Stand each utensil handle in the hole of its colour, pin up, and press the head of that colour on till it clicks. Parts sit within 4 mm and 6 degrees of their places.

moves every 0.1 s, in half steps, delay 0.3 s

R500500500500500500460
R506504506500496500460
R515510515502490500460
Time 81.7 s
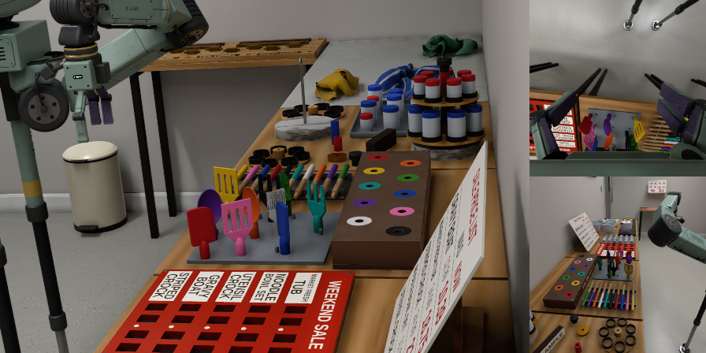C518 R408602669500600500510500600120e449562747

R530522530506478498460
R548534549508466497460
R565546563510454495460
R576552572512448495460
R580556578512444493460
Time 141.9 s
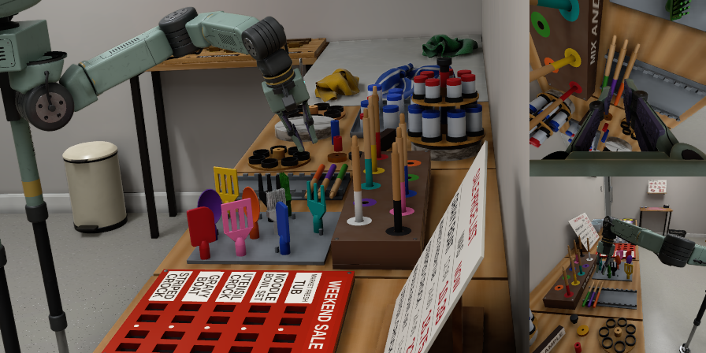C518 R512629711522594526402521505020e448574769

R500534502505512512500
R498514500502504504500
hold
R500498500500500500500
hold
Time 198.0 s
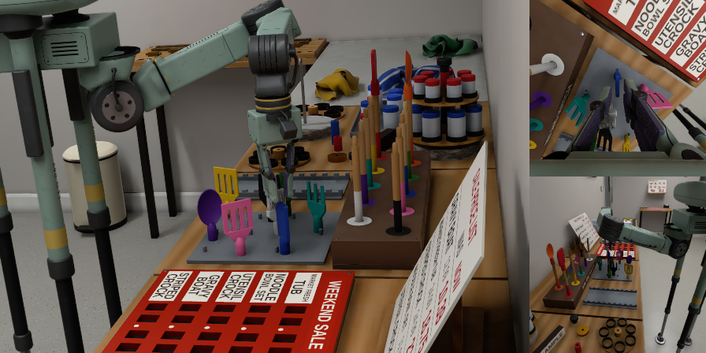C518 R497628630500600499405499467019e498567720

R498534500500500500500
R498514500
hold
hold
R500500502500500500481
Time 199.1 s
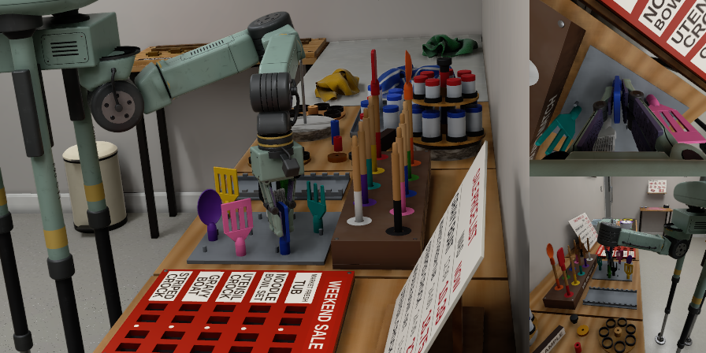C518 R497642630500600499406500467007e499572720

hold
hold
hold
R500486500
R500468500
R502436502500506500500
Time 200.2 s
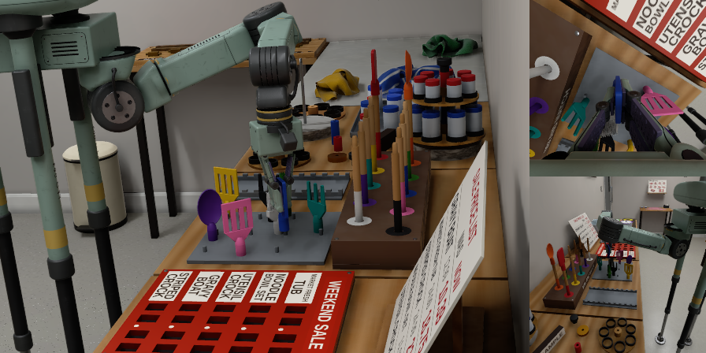C518 R498625630500600499403500474006e497565721

R569408541500518500500
R580420546500518498500
R592430555502520500500
R597440559502520500500
R603448562502520500500
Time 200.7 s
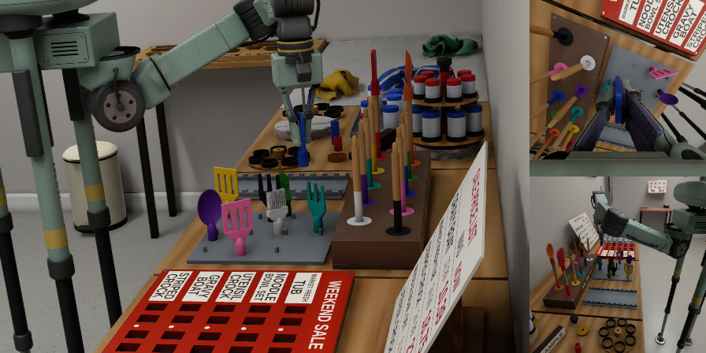C518 R513598639499600499400499491006e493558725

R601456561500520498500
R605464562500520498500
R607476564500520498500
R601492561502518498500
R590506553502516498500
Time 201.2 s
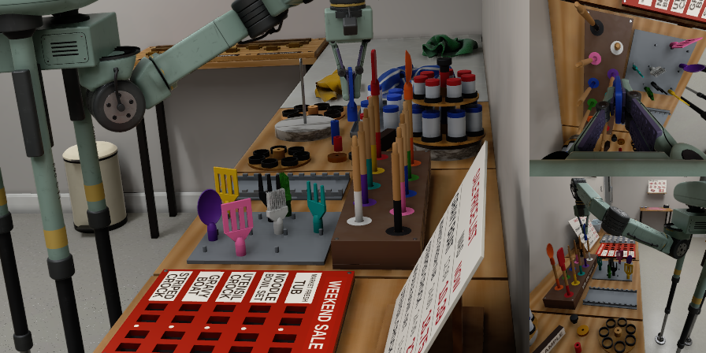C518 R536586652498600499400498507006e493557725

R563516535502512498500
R534522520
R513518507
R504508502
hold
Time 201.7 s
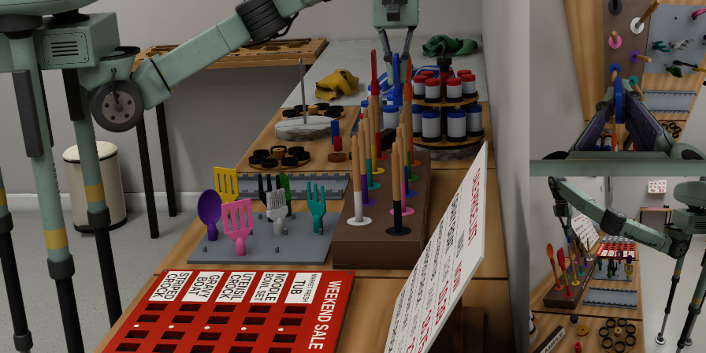C518 R557586665498600499402498520006e495559719

hold
R500502500
R502506498
R502512498
R502514498
R500512500
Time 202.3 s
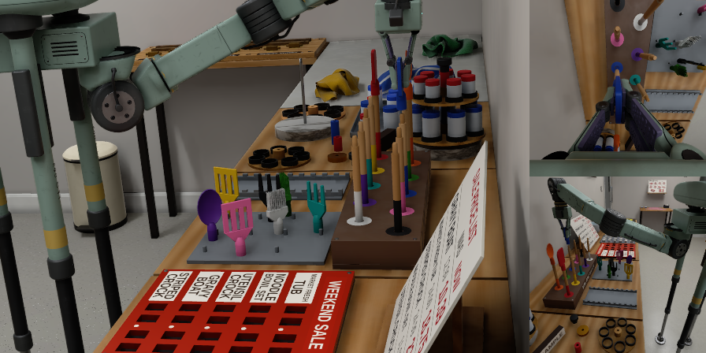C518 R558587665499600500402499520006e495560720

R500512500
R500512500
R500512500
R500512502
R500514502
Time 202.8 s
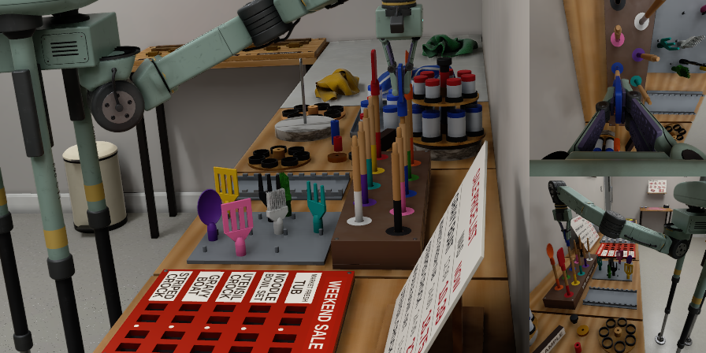C518 R558591664499600500402499520006e496562721

R500514500
R500514500
R500516500
R502518500
R502522500
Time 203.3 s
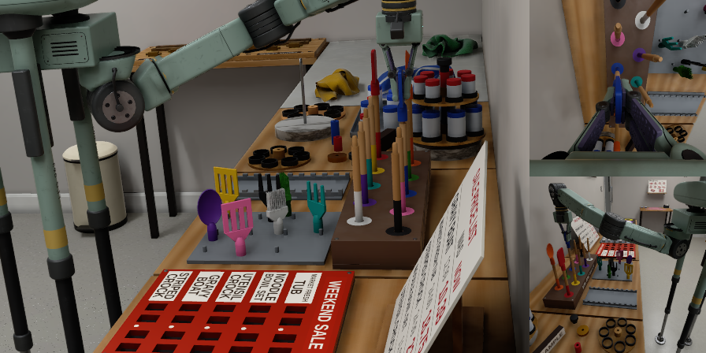C518 R558593665499600500402499520006e496563722

R502522500
R502524500
R502502500500500500500
hold
hold
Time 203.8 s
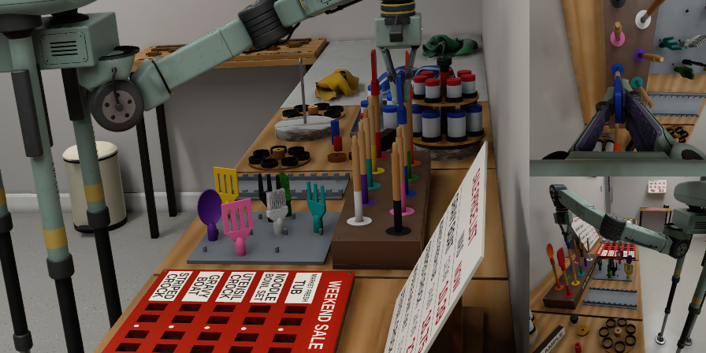C518 R558594665500600500402500520006e496563723

hold
hold
hold
R500502498500500502518
hold
hold
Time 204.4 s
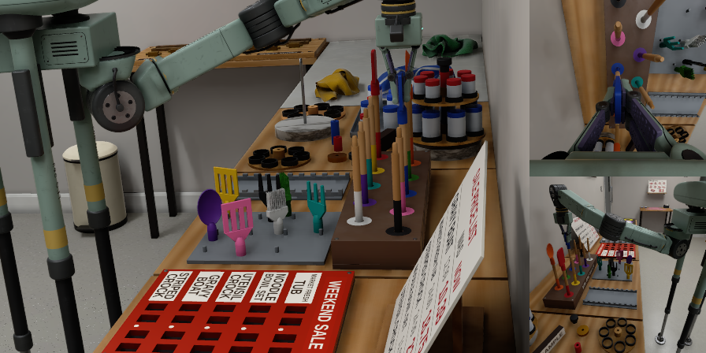C518 R558594665499600500402500520006e496563723

R502500500500502500500
hold
R500500500
hold
R500490500
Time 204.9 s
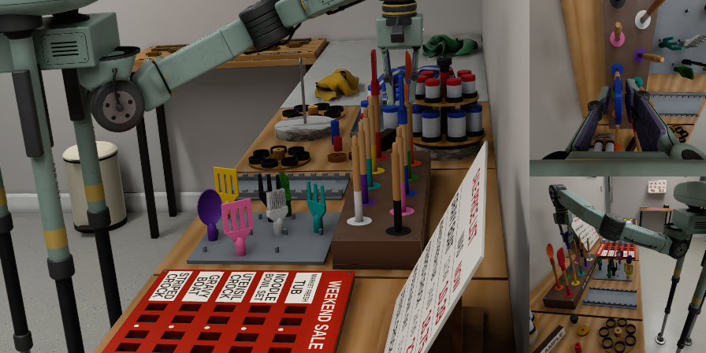C518 R558594665499600500402499521024e496563722

R500474500
R500444500
R500416500
R490412501500492500500
R474426504502482500500
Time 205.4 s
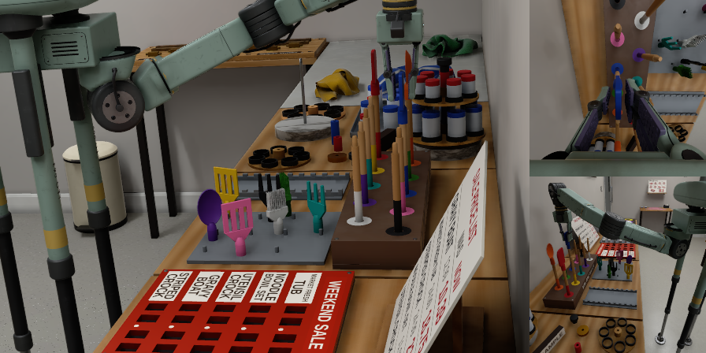C518 R558589665498600500402499521024e495561720

R441466513502468500500
R407504519502456500500e467486599
R389540520500448500500e461496619
R385564517500444500491
R391580512500442502500
